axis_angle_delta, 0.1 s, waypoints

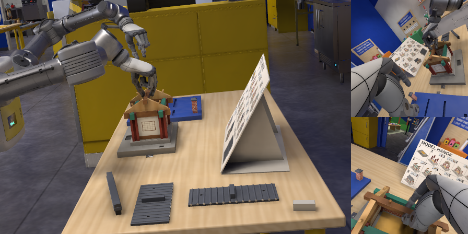R 589 32 158, 5 24 -97, 99 -14 1, 5, tips 16 35 134, 18 63 136, 7 48 68, -12 47 60. L 559 380 239, 16 -22 -96, -55 79 -28, 28, tips 14 -20 134, 17 -81 135, 7 -47 80, -11 -43 71. Base. Camera 670 -1641 536, 0 96 -27, 99 -3 -11

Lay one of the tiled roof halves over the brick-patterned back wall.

right position: -0.1 0.0 0.1; rotation: -0.18 -0.91 -0.37 0.9; gripper: 0.9; thumb: 0.0 -0.4 0.0; index: -0.1 0.6 0.0; middle: 0.0 0.0 0.1; ring: 0.0 0.0 0.2
left position: 0.0 0.0 0.0; rotation: 0.40 -0.89 -0.21 0.3; gripper: 2.9; thumb: 0.0 0.0 0.0; middle: -0.1 0.0 0.0; ring: 0.0 0.0 0.0
base: 0.0 0.0 0.0
